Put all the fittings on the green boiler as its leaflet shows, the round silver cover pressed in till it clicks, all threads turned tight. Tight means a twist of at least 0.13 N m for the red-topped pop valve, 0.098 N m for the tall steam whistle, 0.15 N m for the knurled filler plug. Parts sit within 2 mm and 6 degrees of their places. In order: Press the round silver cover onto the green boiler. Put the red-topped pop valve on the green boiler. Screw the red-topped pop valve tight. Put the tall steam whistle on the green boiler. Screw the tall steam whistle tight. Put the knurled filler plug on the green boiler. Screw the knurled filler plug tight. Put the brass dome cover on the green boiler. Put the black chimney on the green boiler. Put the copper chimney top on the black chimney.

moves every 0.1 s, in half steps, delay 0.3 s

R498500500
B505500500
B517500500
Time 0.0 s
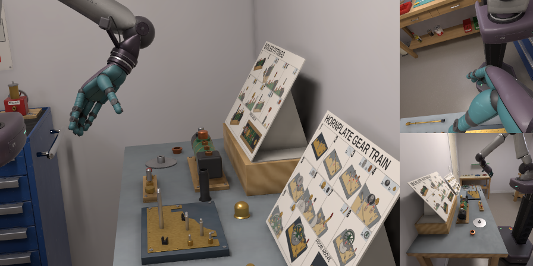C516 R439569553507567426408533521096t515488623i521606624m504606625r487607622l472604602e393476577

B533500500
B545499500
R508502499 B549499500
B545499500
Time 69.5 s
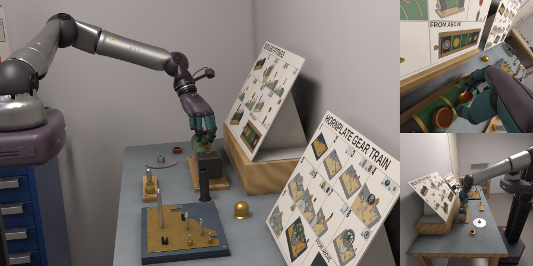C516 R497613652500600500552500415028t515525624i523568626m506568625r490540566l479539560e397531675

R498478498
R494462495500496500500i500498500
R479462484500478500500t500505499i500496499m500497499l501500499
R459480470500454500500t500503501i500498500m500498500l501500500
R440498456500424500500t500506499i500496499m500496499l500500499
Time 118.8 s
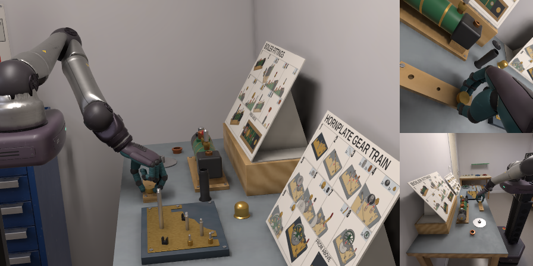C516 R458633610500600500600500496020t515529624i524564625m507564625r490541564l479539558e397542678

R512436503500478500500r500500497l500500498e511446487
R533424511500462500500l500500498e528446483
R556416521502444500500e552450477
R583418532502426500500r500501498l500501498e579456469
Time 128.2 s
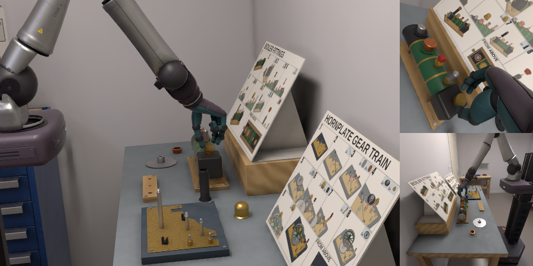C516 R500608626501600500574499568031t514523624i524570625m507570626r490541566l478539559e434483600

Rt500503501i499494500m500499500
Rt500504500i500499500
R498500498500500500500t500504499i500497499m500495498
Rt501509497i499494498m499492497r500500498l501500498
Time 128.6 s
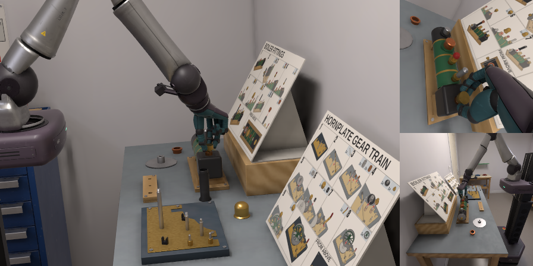C516 R500610626500600500553500585022t515527624i524565626m507564626r490541566l478539559e438486599

R498500498500510500500t501509497i499493498r500500497
R498498498500534500500t501511497i499493498l501500497
R498498498500556500500t501510498i499494499m500494498r500500497e481484492
R498498498500570500500r500500497l501500498
R496500498500574500500t501510497i499495498l500500498e475484526
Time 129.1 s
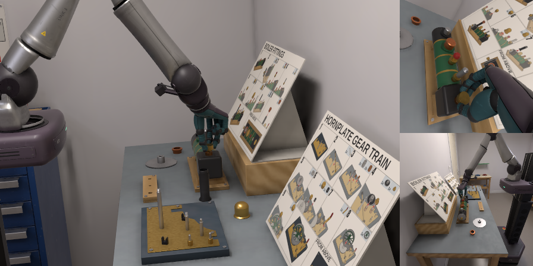C516 R500610626500600500553500584019t515529624i524563626m506563626r490541564l479539558e438486599

R494500497498574500500r500500497l500500498e466488579
R494500497498574500500
R496500498498574500500t501511497i499494498r500501497l500501498
R496500498500580500500t501512497i498493498m500492497l500501498
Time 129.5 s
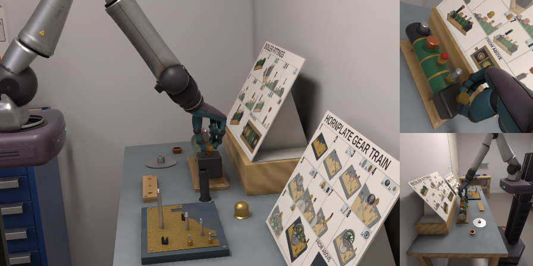C516 R500610626500600501580500559019t515528625i524563626m506562626r490540561l479539555e435484599

R498500498500586500500t502514496i498492498r500501498
R498500498498594500500r500501498l500501499
R498498500498610500500l500501499
R498498500498624498500r500501499l500501499e430580648
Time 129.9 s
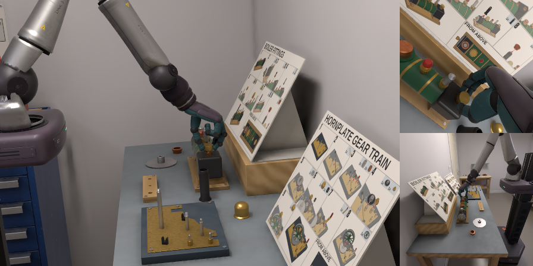C516 R500611626499600500598500519019t515529624i524563625m506563626r490541558l478540552e428484619

R498498502498634498500
R500498500498638498500
R500498500498638500500
R500498500498638500500
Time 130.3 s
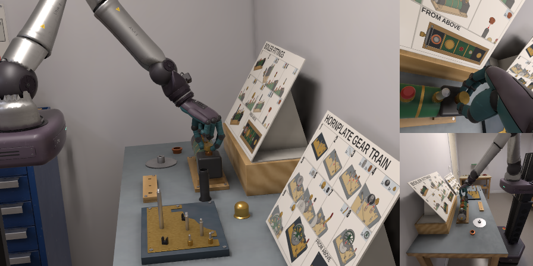C516 R500611626499600501590501457019t516529624i524563625m507563626r490542556l478541551e416493645

R500498500498638500500
R500500500498638500500
R502500500500638500500
R502500498500638500500
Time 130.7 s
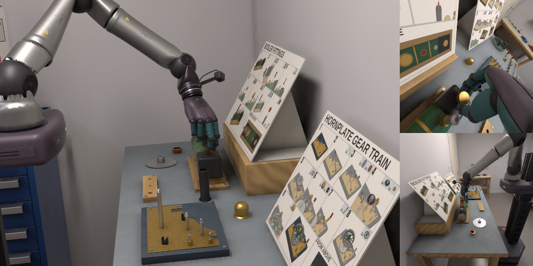C516 R500611626500600501530501405019t515529624i524563625m507563626r490542556l478542551e417508658

R502498498502638500500
R502498498502638500500
R502498496502638500500
R500500496500630502500
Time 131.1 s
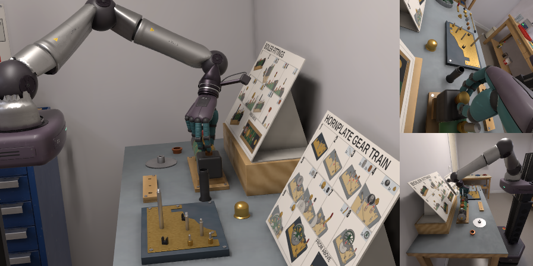C516 R500611626501600500450500413019t515529624i524563626m507563626r490542556l478542551e432520657

R500498496500592502500
R500498496500550500500
Rt500511497i499493498m499494498r500501500
Rt500509498i499494498m500495498
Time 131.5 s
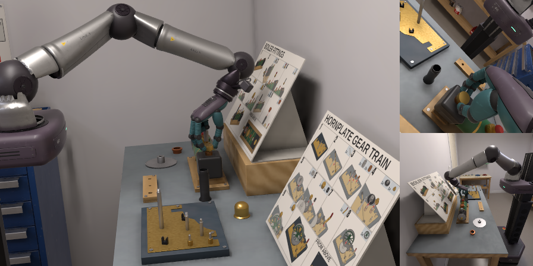C516 R500611626500600500403500477019t515529624i524563626m507563626r490542556l478542551e446525646

hold
Rt501507499i499496499m500496499
Rt500503500i500499500m500498500
R500498496500494500500t500499500i500501500m499501500
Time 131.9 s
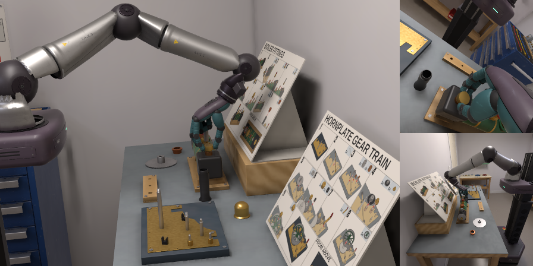C516 R500611626500600499400500499019t515529624i524563625m506563626r490543556l478542551e448525643

R500488498500456500500t500497500i500503500m500503500
R498480498500412500500t500495499i500505499m500505499e460494542
R498470500500378500500t500495500i500506500m500507499r500498503l501498504e434480558
R496466500500366500500t500497500i500504500r500499503l500499503e418466560
R496470500500364500500t500499500m500502500r500498506l501498506e406454555
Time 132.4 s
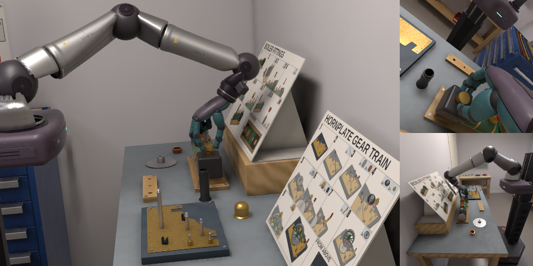C516 R500610626500600500401500485024t515527624i524566626m506566626r490543556l478542551e448525643

R496476498498364500500i499500500m500499500r500500504l500500503
R496484498498364500500r500500504l500500503
R496490498498364500500r500500502l500500502
R496496498498364500500r500500502l501499503
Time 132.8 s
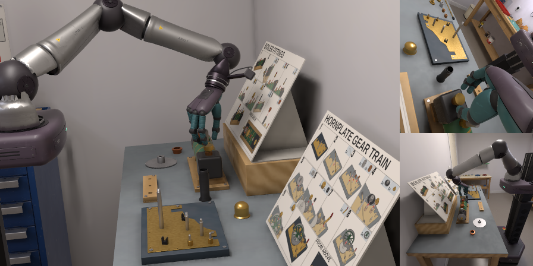C516 R500605626500600501440501420033t515523624i524571625m506572625r490541561l478539556e435519653

R496498498498364500500r500500502l501500501
R496500498498362498500l500500501
R494498497500362498500r500499501
R494500497500364498500
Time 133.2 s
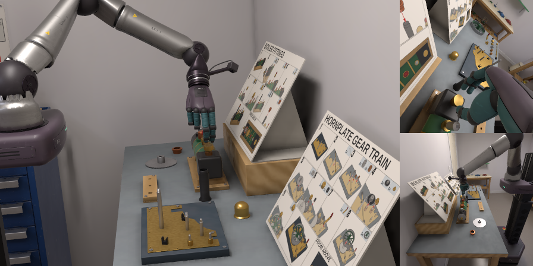C516 R500604626499600501517501401032t515523624i523571625m506570625r490541564l479539559e419508657

R494500497500368498500
R496502498500382498500
R496502498502398498500
R496504498502410498500
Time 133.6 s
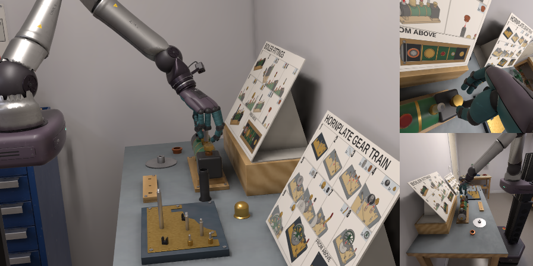C516 R500604626499600500583501445032t515523624i523571625m506570625r490540566l478539559e411493648

R496506498502418498500e566468356
R498510498502420498500e564484359
R498514500502422500500e563498363
R498516500504422500500e561510363
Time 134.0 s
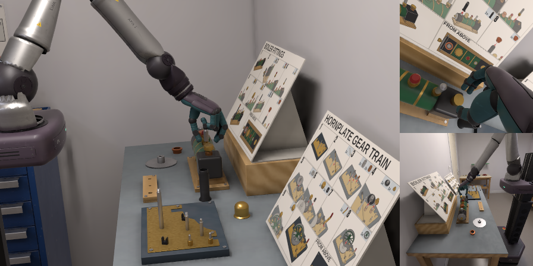C516 R500605626500600499600501503032t515523624i523571625m506570625r490540566l478539559e420482626

R498514498504426500500e552518395
R498514496504428500500e544522442
R496516496502428500500
R494516497500438502500t500504500i500495500m500495500
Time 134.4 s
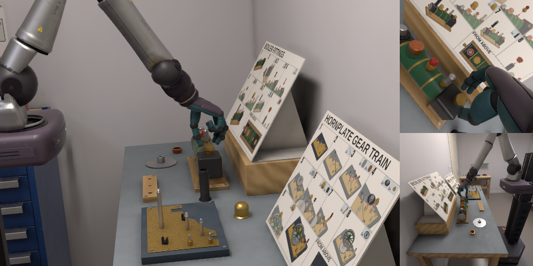C516 R500608626500600499588500548032t515523624i523571625m506570625r490540566l478539559e430481603

R494512495500456502500
R496504496500476502500i500495500m500495500
Rt500503500i500495500m500495500
Rt500503501i500499500m500498500
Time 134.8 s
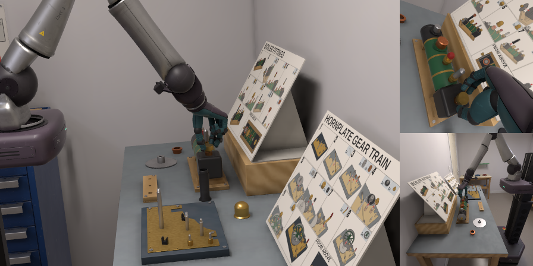C516 R500610626500600500562500578028t515525624i523568626m506568625r490540566l478539559e437485596

Rt500503500m500500499
Rt500501500i500496499m500498499
Rt501506498i499493498m500494498r500500499l501500499
R498500500502510500500t501511497i499490498m500491498r500500497l501500497
R498500500502530498500t501513496i499490497m500491497
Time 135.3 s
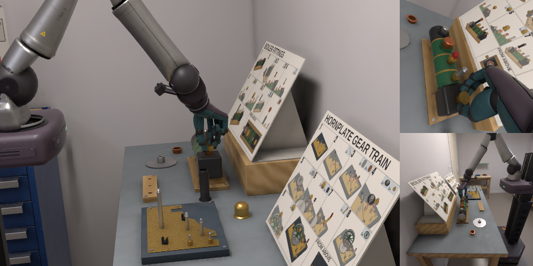C516 R500611626500600500556501583022t515529625i524566626m506565625r490540566l478539559e438486596

R498498498500548498500m500493497r500500497l501500497e485490485
R498498498500558500500i499493498r500500497l501500498
R496498498500560500500t502514496l500500498e480488520
R496500498500564502500r500500497l500500498e473488576
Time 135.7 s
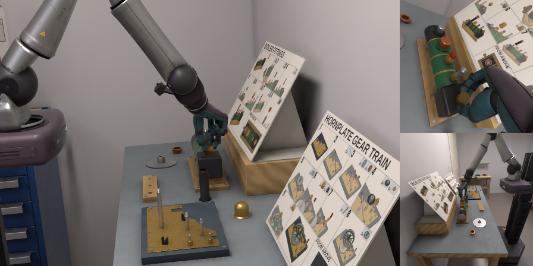C516 R500611626500600500564500577019t514529624i524563625m506563625r490540563l479539557e438486596

R496500500498566500500
R496500500498570500500r500501497l500501498
R496500500498572500500
R496500498500580500500
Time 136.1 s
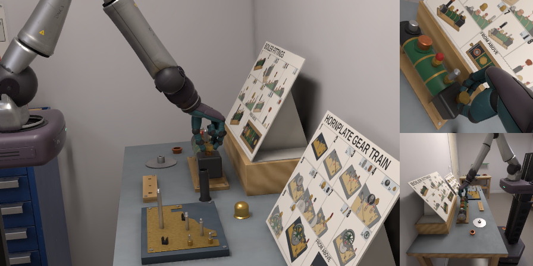C516 R500611626500600501587500549019t514529624i524564626m507563625r491540560l479539554e434483599

R498500498500588500500t503513497r499501499l500501499
R498500498498596500500
R498498500498610498500
R498498500498624498500t502513496i498492498r500501499l500501499e434590646
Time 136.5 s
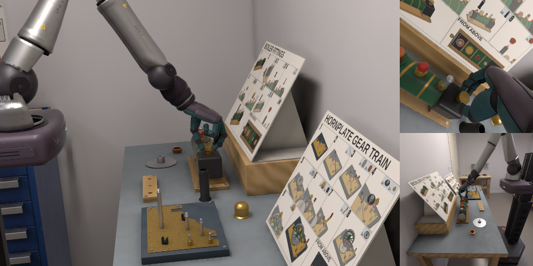C516 R500611626499600500600501506019t514529624i524564626m507564625r491541557l479540552e427484622

R498498502498634498500
R500498502498638498500
R500500502498638500500
R500500500498638500500
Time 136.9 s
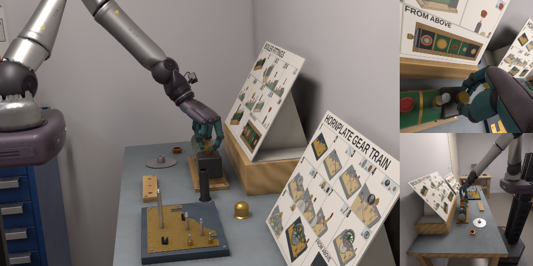C516 R500611626499600501582501443019t516529624i524564626m507563625r490542556l478542551e415495648

R500500500498636500500
R502500498500636500500
R502500498500638500500
R502500498500638502500
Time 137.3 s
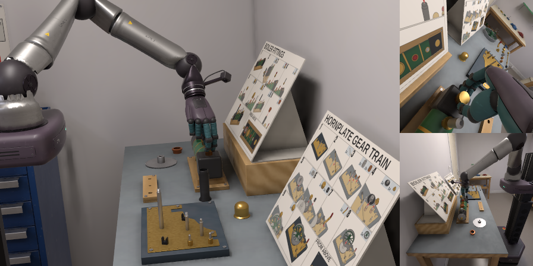C516 R500611626500600500514500401019t515529624i524564626m506563625r490542556l478542551e416511661

R502500496500638502500
R500500496500636502500
R500498496502636500500
R500498496500624500500
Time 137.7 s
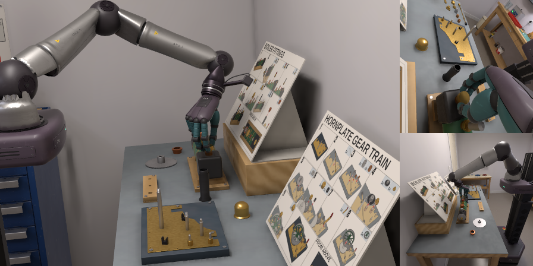C516 R500611626500600500437500422019t515530624i524564626m506563625r490542556l478542551e432523658

R500498496500584500500
hold
R498498496502512500500
hold
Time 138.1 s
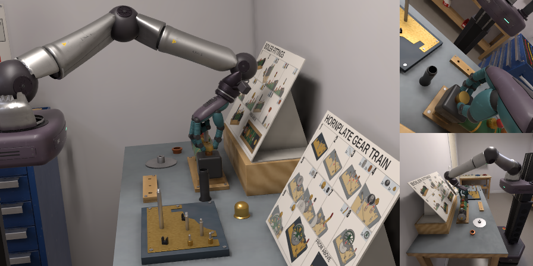C516 R500611626500600499401500488019t516529624i524564626m506563625r490542556l478542551e446526647

hold
hold
Rm500494498r500501500
R500498496
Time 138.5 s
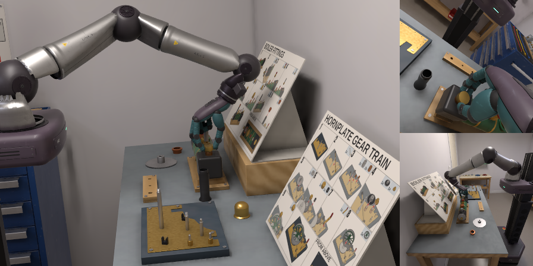C516 R500611626500600500400500498019t515529624i524564626m506563625r490542556l478542551e448526644

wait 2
R498500496500502500500t501511497
R498498496500496500500t501505499i499496499m500497499
R498488496500458498500t500499500i500501500m500501500
R498478496500412498500t500498500i500503500m500503500e460494542
R498468498500380498500t500496500i500505500m500504500
R498466500498368500500t500494500i500506500m500505500r500499502l500499501
R498470500498366500500t500497501i500504500m500504500r500500504l501498505
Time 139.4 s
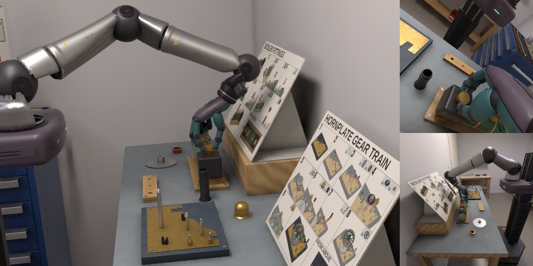C516 R500611626500600500400500492021t515529624i524565626m507564625r490543556l478542551e448526644

R496476500498366500500m500502500r500499504l500499503
R496484498498366500500i500500499r500497504l501498505
R496492498498366500500r500498504l500499504
R496496498498366500500r500499505
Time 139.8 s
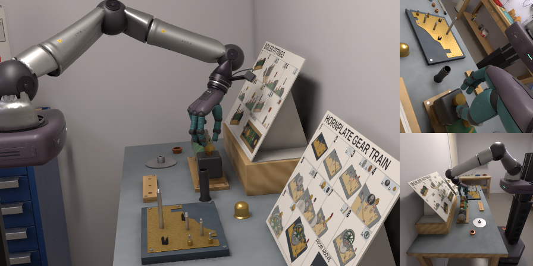C516 R500606626500600501432501427032t515523624i524571626m507570626r490542558l478541553e435521654

R496498500498366500500t500500499l500500502
R496498500498366498500
R496500498500366498500
R494500497500366498500t500499500
